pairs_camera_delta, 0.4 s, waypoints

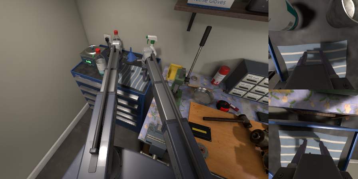R 89 -104 989, 0 64 77, -38 71 -59, 42. L -131 -174 1047, -1 64 77, 39 -71 59, 42. Camera 776, 0 -64 -77

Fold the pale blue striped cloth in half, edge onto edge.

R: position x=-1 y=+12 z=+14 | L: position x=+0 y=+11 z=+15
